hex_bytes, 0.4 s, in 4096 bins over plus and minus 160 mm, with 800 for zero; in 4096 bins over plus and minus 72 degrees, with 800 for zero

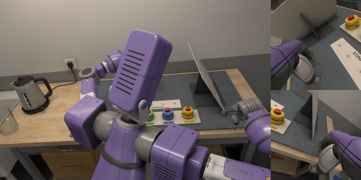R 364 733 656, 1 100 1, 27 -1 96, 28, tips 15 25 124, 24 68 125, 6 68 125, -10 40 66. L 28 732 1062, 0 100 0, -100 0 -1, 28, tips 15 -25 125, 23 -68 125, 7 -68 125, -10 -40 66. Base. Camera 855, -7 59 80, 99 12 0

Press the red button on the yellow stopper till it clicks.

done
